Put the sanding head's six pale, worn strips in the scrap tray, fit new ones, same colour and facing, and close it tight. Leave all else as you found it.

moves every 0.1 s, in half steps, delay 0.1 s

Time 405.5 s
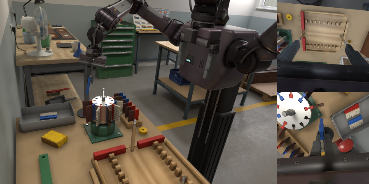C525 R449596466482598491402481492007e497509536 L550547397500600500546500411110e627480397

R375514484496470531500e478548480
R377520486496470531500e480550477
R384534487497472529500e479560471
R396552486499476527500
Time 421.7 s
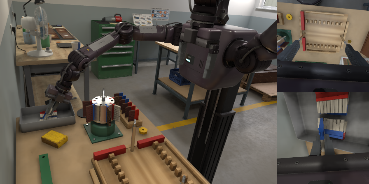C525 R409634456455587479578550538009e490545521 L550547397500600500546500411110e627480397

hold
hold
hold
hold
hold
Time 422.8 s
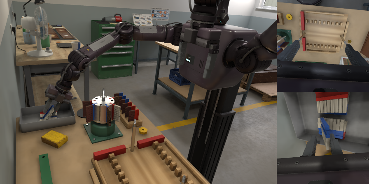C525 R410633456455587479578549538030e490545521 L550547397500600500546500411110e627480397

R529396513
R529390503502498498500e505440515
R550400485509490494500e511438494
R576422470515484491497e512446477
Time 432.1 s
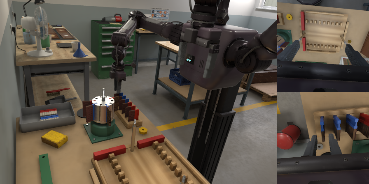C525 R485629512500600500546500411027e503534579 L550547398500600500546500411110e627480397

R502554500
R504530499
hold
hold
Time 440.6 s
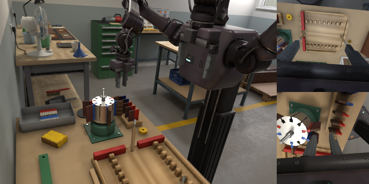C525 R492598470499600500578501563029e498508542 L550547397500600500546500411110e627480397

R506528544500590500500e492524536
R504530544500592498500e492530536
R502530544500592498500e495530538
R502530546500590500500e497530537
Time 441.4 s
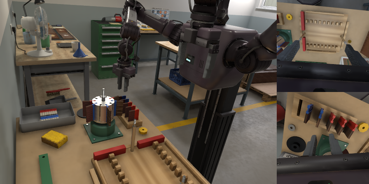C525 R493612490500600500575500433029e497519560 L550547397500600500546500411110e627480397

R502558522500542500500
R502538510500520500500
hold
hold
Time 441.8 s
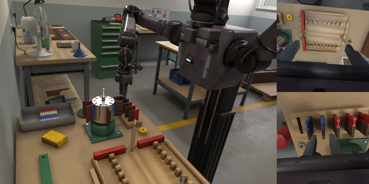C525 R494623495500600500546500411029e496526563 L549547398500600500546500411110e627480397

hold
hold
hold
hold
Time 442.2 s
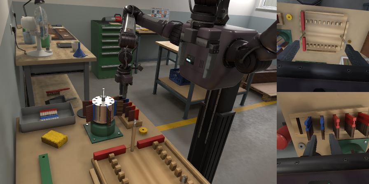C525 R494623495500600500547500412029e496526563 L550547398500600500546500411110e627480397

hold
R502498500
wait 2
R502526500500502500500
R502554502
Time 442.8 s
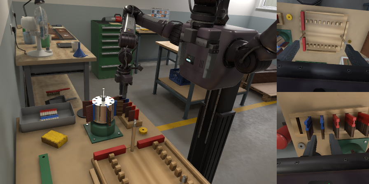C525 R494623494500600500546500411029e496527562 L550547398500600500546500411110e627480397

R502562502
R502554500
R502532502e495526493
hold
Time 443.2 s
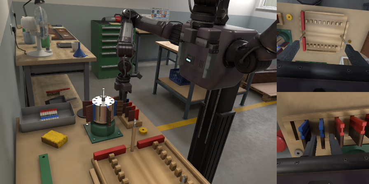C525 R494635494500600500546500411029e494532560 L550547397500600500546500411110e627480397

R502498502
R502498500500500500471
hold
hold
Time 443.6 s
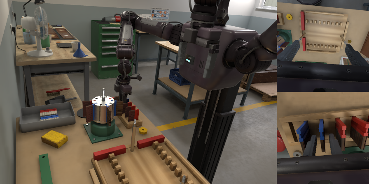C525 R494637494500600500546500411029e494533560 L550547398500600500546500411110e627480397

hold
R502498502
hold
R502494502
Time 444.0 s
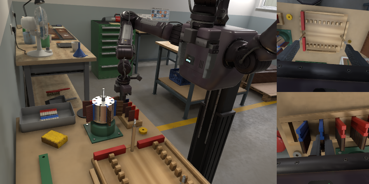C525 R494637494500600500546500411007e494533560 L550547397500600500546500411110e627480397

R502478502
R502460500
R502454500
R502458500
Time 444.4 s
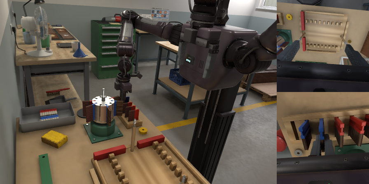C525 R494631494500600500546500411007e495531562 L550547398500600500546500411110e627480397

R502476502
hold
hold
R500460502
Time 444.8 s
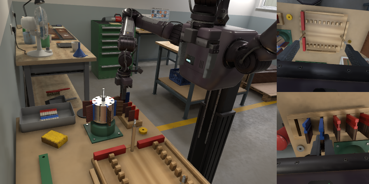C525 R494627494500600500546500411007e495530563 L550547398500600500546500411110e627480397

R500420500500496502500e512460510
R499410496500474500500e516440501
R496420491500448500500e515444491
R493444485500428500500e510456486
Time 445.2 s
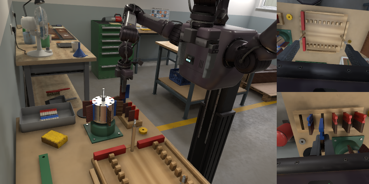C525 R493611494500600500558500419007e499519564 L550547398500600500546500411110e627480397

R491466481500418500500e508456476
R489478482500414500500e507460472
R489480482500414500500
R489482484500414502500
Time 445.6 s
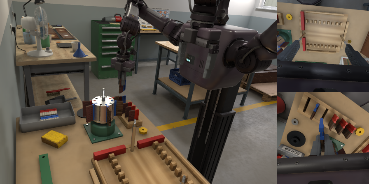C525 R491604490500600500592500461007e500512561 L550547397500600500546500411110e627480397

R491482483500414502500
R491482483500412500500e504478477
R489482482500412500500e506476477
R489482482500414500500e502484479
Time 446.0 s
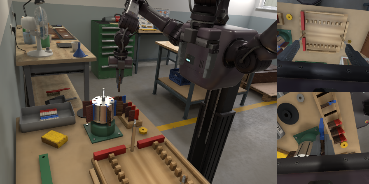C525 R488600486500600500594500535007e501507555 L550547398500600500546500411110e627480397

R491482483500414500500e500490480
R489482484500414502500e502486477
R489482484498414502500e506482475
R491482483500412500500
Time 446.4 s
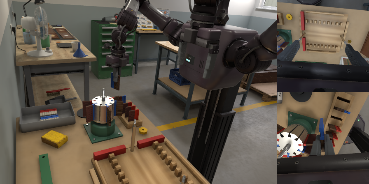C525 R485596482500600500559500581007e502504552 L550547397500600500546500411110e627480397

R491482483500412500500
R489482484500414500500
R489482484500414500500e511478474
R489482484498412500500e504488477
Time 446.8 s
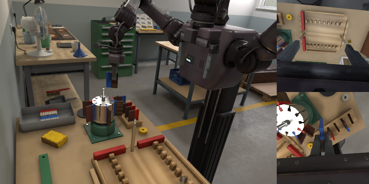C525 R482593478500600500495500600007e503500547 L550547397500600500546500411110e627480397

R491482483498412500500e498496480
R491486483500414500500
R489490484500414502500
R489498484500412502500e498502476
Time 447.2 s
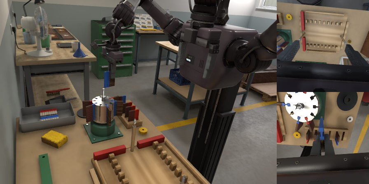C525 R480589474500600500434500575007e504497543 L550547397500600500546500411110e627479397

R491506483500416500500e488516480
R492526489500436500500e486518480
R495540493498458500500e483522485
R500528498498478500500e486518490
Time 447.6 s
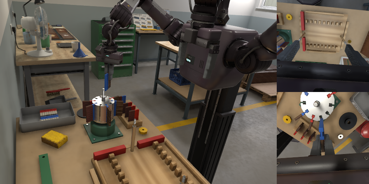C525 R477593470500600500402500521007e502500538 L550547397500600500546500411110e627480397

Re495508495
hold
R502498502500500500500
hold
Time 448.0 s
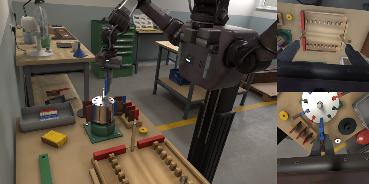C525 R477595470500600499401500515007e502501538 L550547397500600500546500411110e627480397

hold
R500506502
R502514502
R502518502
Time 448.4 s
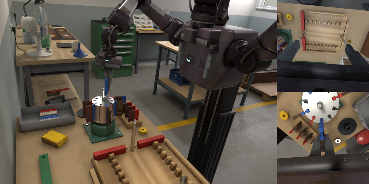C525 R477596470500600499401500514007e501502538 L550547397500600500546500411110e627480397

R503520504e486522499
R503536504e477536498
R500554502e478538492
R500564500e480540489
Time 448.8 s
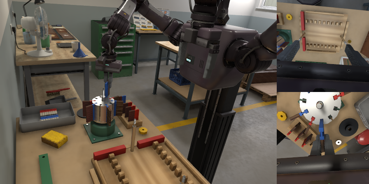C525 R477604470500600500401500514007e497508537 L550547397500600500546500411110e627480397

R502564500e476550492
R502550502e481544495
R502534502
R502518502
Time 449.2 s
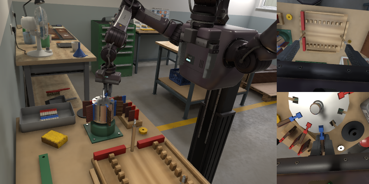C525 R477616470500600499401500514007e494516537 L550547397500600500546500411110e627480397

hold
hold
hold
R502498502500500500519
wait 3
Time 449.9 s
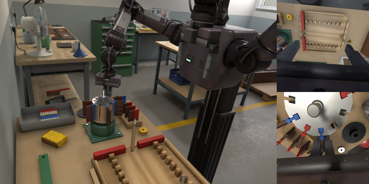C525 R477618470500600500401500515007e494517536 L550547397500600500546500411110e627480397

hold
hold
hold
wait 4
R502462502
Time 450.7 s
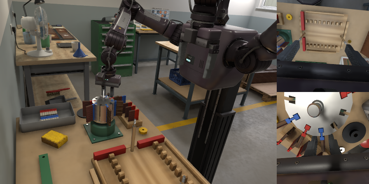C525 R477618470500600500401500515026e494517536 L550547397500600500546500411110e627480397

R502430502500504500500
R507434503500522500500
R512458508500546500503
R514476512500568500500
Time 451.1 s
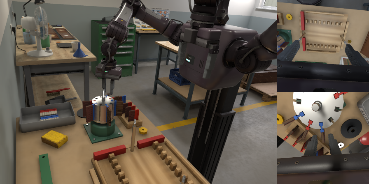C525 R477607470500600500402500522026e495512539 L550547397500600500546500411110e627480397

R515488514500584500500
R517494513500590500500e498508513
R519496513500590500500e503492508
R519496515500590500500e503494508
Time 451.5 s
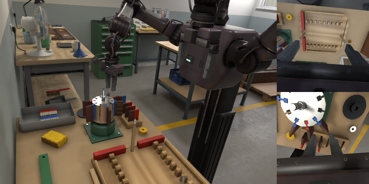C525 R480604472500600499432500574029e495514543 L550547397500600500546500411110e627480397

R519498515500592498500e502500510
R519500513500592498500e503496508
R517498513500590500500e501498508
R519498513500590500500e498508511
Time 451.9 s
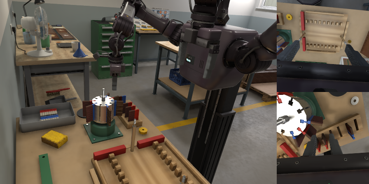C525 R484603475500600499496501600029e496512546 L550547397500600500546500411110e627480397

R519500515500592500500e503498508
R519502515500592500500e503494508
R519500513500590500500e498508509
R519504513500590498500e498510509
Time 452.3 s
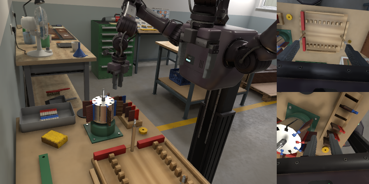C525 R488603478499600500569501573029e497513550 L550547397500600500546500411110e627480397

R517506515500592498500e505494505
R517504513500590500500e503498506
R519508513500590500500e496512509
R519512513500592500500e494518509
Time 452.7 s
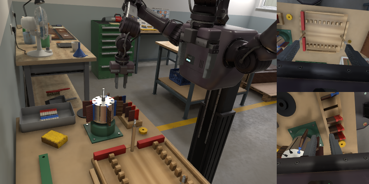C525 R491605481500600500598500520029e497512551 L550547397500600500546500411110e627480397

R519514515500590500500e493522507
R519518513500590500500e493522507
R519526513500590498500e493522505
R519538513500586500500e491528504
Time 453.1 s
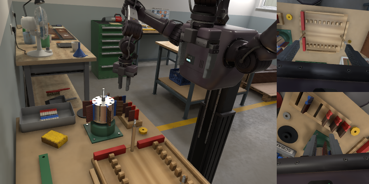C525 R495608483499600500588501452029e496517554 L550547397500600500546500411110e627480397

R516550511500576500500e489532498
R510556508500550500500e489530494
R505552505500524500500
R504530501498510500500
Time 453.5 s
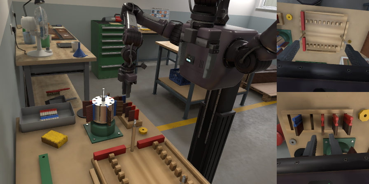C525 R498619486500600500550500413029e494523554 L550547397500600500546500411110e627480397

R502508502
hold
hold
R502526500
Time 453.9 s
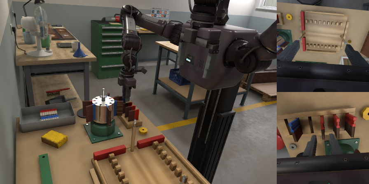C525 R498623486500600500546500411029e493525554 L550547397500600500546500411110e627480397

R502554500
R502562502
R502554500500500500500
R502530502
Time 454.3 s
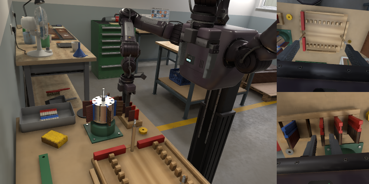C525 R499633486500600500546500411029e492530552 L550547397500600500546500411110e627480397

hold
R502498502
R502498502500500500471
hold
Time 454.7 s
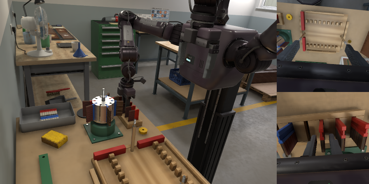C525 R499637486500600500546500411029e491533551 L550547398500600500546500411110e627480397

hold
hold
hold
hold
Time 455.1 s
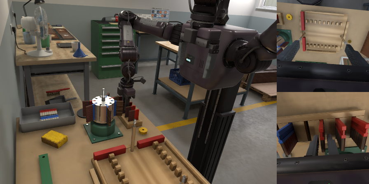C525 R499637486500600500546500411012e491533551 L550547397500600500546500411110e627480397

hold
hold
R500496502
R500478502
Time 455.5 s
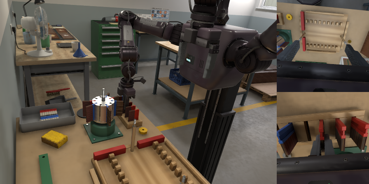C525 R499636486500600500546500411007e491533551 L550547397500600500546500411110e627480397

R502460500
R502454500
R502460502
R502476502
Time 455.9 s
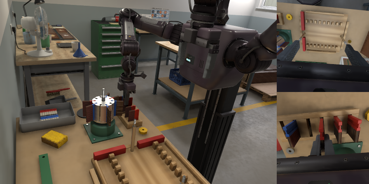C525 R498627486500600500546500411007e492529553 L550547397500600500546500411110e627480397

R502492502
hold
hold
R502460500
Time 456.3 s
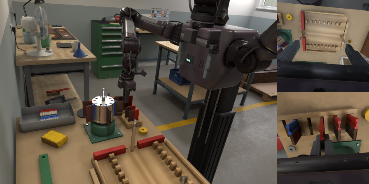C525 R498627486500600500546500411007e492528553 L550547397500600500546500411110e627480397

R502420500e512460512
R502400500e522434508
R503392493500496500500e529422501
R497394474500488500500e529420480
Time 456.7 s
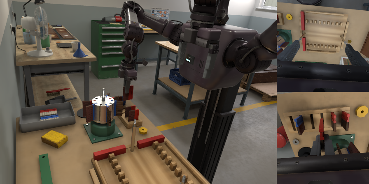C525 R498609485500600500546500411007e495520556 L550547398500600500546500411110e627480397

R493404450502478500500e527420457
R486430423502466500500e519436423
R482460404500458500500e511460403
R481484394500454500500
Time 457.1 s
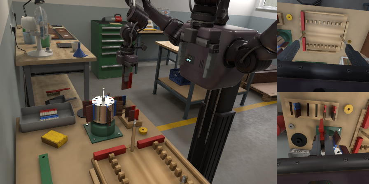C525 R495590469500600500567500426007e502501541 L550547397500600500546500411110e627480397

R476496391500452500500
R467502396498450500500
R454504405498448500500
R435504420498448500500
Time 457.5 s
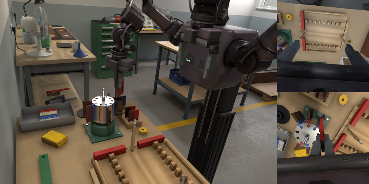C525 R489590448501600501588500452007e503501522 L550547397500600500546500411110e627480397

R419506437498452500500
R430518460498462502500
R452528480498476502500
R477520494498490502500
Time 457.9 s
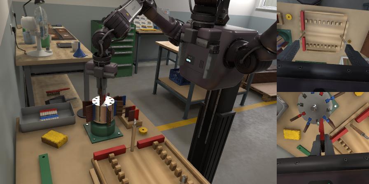C525 R473594434500600501599500485007e507507501 L550547397500600500546500411110e627480397

R492506503
hold
R503498506500500500500
R503500504
